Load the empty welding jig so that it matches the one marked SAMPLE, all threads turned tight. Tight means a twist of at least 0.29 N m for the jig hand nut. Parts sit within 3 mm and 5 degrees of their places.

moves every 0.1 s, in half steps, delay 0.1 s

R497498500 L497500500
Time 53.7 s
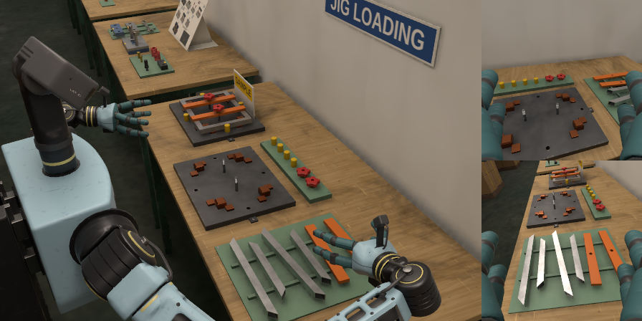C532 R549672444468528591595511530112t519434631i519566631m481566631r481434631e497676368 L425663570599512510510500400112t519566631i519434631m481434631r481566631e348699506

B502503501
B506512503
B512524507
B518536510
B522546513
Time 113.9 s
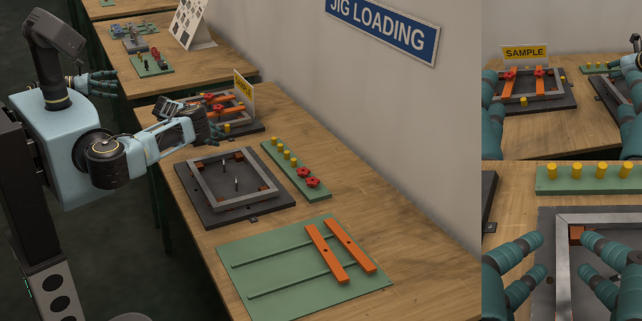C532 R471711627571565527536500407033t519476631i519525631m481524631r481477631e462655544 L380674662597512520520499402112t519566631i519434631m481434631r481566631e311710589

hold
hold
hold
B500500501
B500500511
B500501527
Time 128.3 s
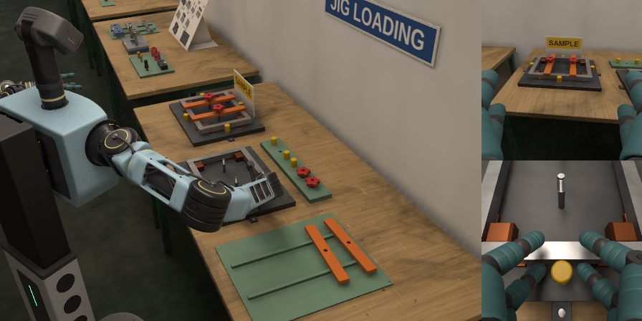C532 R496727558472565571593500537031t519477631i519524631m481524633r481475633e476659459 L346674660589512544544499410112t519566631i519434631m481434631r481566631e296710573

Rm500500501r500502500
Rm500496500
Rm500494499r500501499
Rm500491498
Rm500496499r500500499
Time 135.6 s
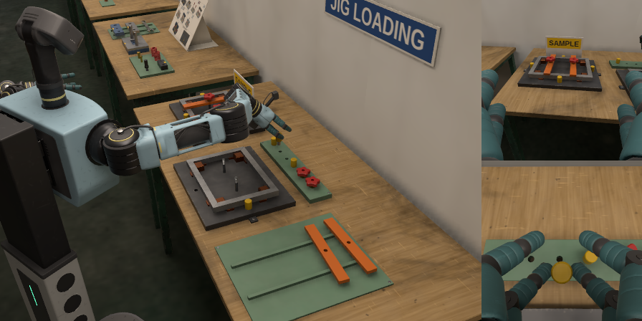C532 R525706622565571526537500407031t519477631i519524631m481516633r481483633e487650534 L345674661589512544544499410112t519566631i519434631m481434631r481566631e296710573

R375498425e514484461
R372502425e509484469
R372500425
R372502425
R373500424
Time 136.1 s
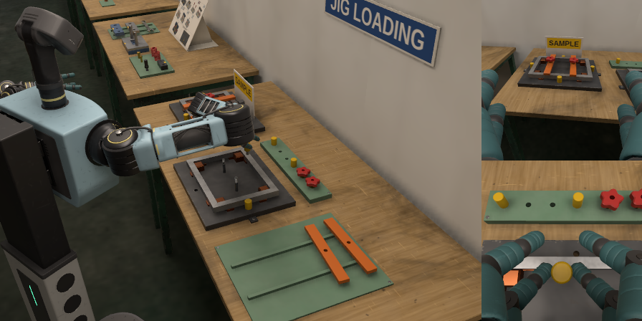C532 R497705606565571527537500407031t519477631i519524631m481516633r481483633e491647524 L345674661589512544544499410112t519566631i519434631m481434631r481566631e296710573

R373502424
R373502424
R374502428e488502541
R378506430e479484557
R398518440e469472569
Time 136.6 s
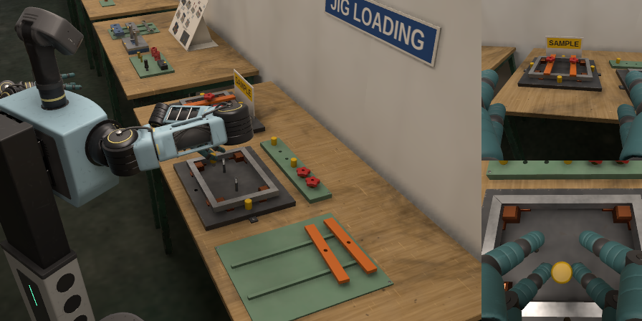C532 R469705590565571527537500407031t519477631i519524631m481516633r481483633e490647526 L345674661589512544544499410112t519566631i519434631m481434631r481566631e296710573

R424534453e465468567
R456552470e469480557
R478562484e479504540
R494556492e488518524
R499542496e495516514
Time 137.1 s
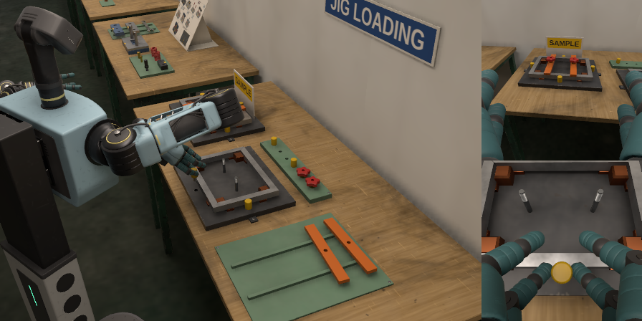C532 R456715583566571526537500407031t519477631i519524631m481516633r481483633e484643539 L345674661589512544544499410112t519566631i519434631m481434631r481566631e296710573

R499522496e499508506
R498508497e501502502
Re502502499
hold
hold
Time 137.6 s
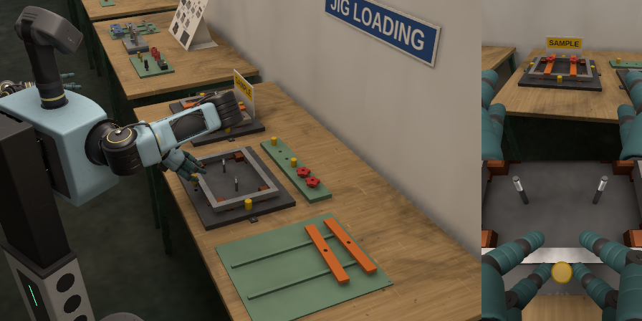C532 R456719583565571525537500407031t519477631i519524631m481516633r481483633e483646541 L345674661589512544544499410112t519566631i519434631m481434631r481566631e296710573

hold
R500502497
R499504498
R500508500
R500510500
R502510499
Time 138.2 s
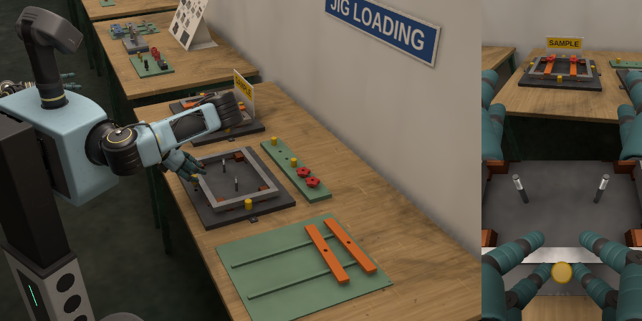C532 R456720583565571525537499407031t519477631i519524631m481516633r481483633e483646542 L345674661589512544544499410112t519566631i519434631m481434631r481566631e296710573

R502510499
R502510499
R500512497
R499512498
R499512498
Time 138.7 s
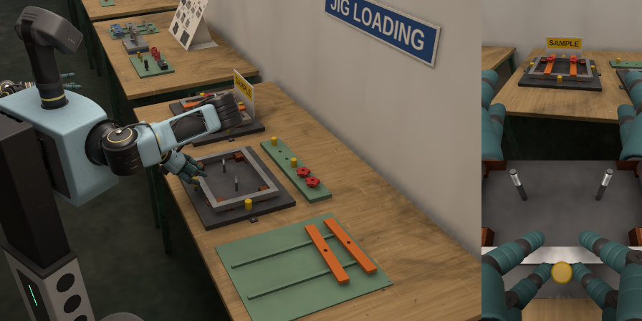C532 R457723583565571525537499407031t519477631i519524631m481516633r481483633e483648542 L345674661589512544544499410112t519566631i519434631m481434631r481566631e296710573

R499512498
R500512497
R500512497
R500498497
hold
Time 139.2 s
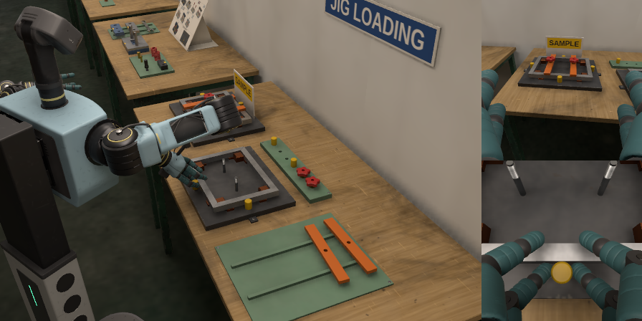C532 R457726583565571525537499407031t519477631i519524631m481516633r481483633e482649543 L345674661589512544544499410112t519566631i519434631m481434631r481566631e296710573

hold
hold
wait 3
R500502497
R500504497501500502500
R500508497
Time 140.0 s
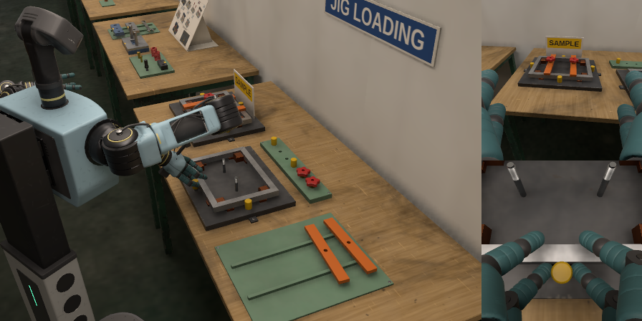C532 R457725583565571525537499407031t519477631i519524631m481516633r481483633e482649543 L345674661589512544544499410112t519566631i519434631m481434631r481566631e296710573

R500510497
R500508497500502500500
R500508497
hold
hold
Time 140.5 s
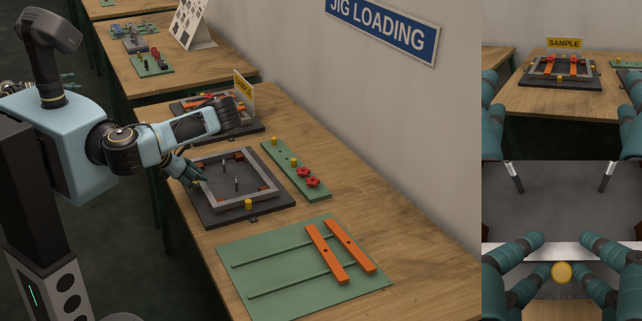C532 R457727583565572525536500407031t519477631i519524631m481516633r481483633e482650543 L345674661589512544544499410112t519566631i519434631m481434631r481566631e296710573

R500500497501500502500
hold
hold
Rm500499499r500501499
Rm500508500r500492500
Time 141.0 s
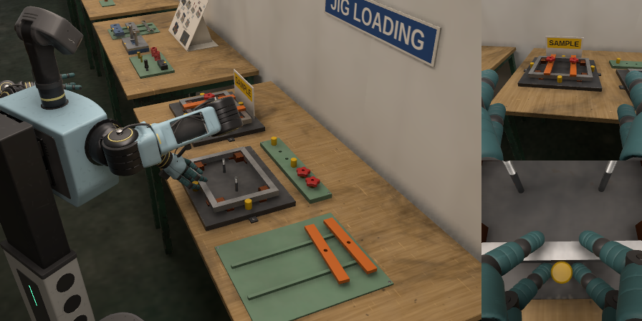C532 R457727583564572525536501407031t519477631i519524631m481516633r481483633e482650543 L345674661589512544544499410112t519566631i519434631m481434631r481566631e296710573

hold
Rm500508500r500492500
Rm500503500r500497500
Rm500499500r500501500
Rm500499499r500501499
hold
Rm500500498r500500498
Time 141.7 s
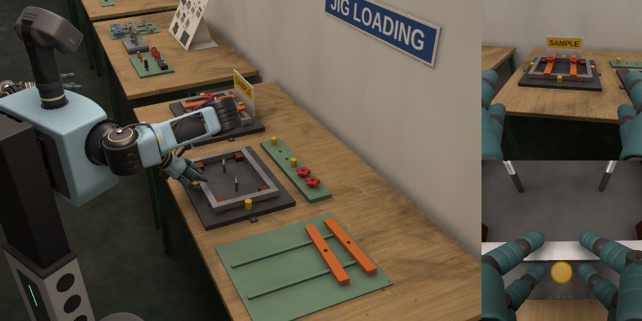C532 R457727583564572525536501407031t519477631i519524631m481523632r481476632e482650543 L345674661589512544544499410112t519566631i519434631m481434631r481566631e296710573

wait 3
R500490497
R500476497
R500456497
R500438497
R502426499
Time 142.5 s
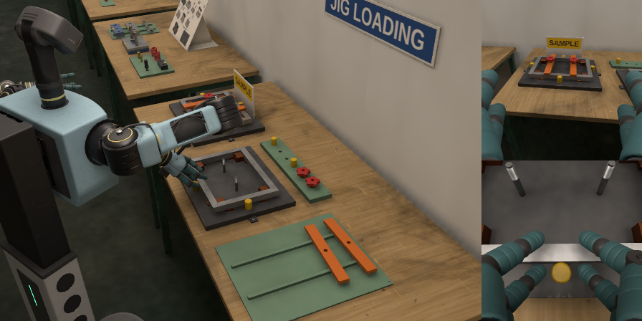C532 R457724583564572525536500407031t519477631i519524631m481524631r481476631e483648542 L345674661589512544544499410112t519566631i519434631m481434631r481566631e296710573

R502424499
R500438497
R499456498
R499476498
hold
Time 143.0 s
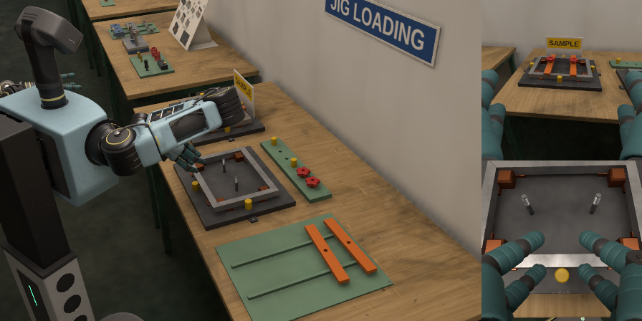C532 R457709583564572525536501407031t519477631i519524631m481524631r481476631e485641537 L345674661589512544544499410112t519566631i519434631m481434631r481566631e296710573

hold
hold
B501500499
R500500497 B508502491
B521505476
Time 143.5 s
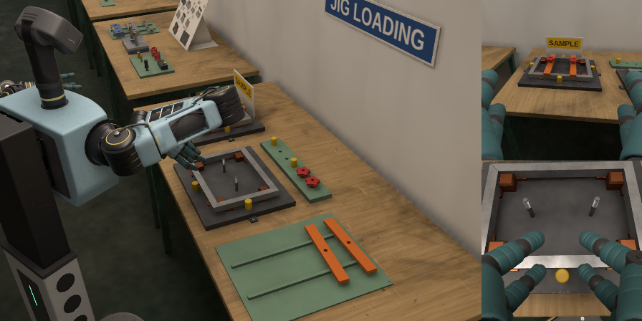C532 R457708583565572525536501407031t519477631i519524631m481524631r481476631e485640537 L346674661589512543544499410112t519566631i519434631m481434631r481566631e296710573

B535507460
B545508448
B550509443
B548509445
B541508452
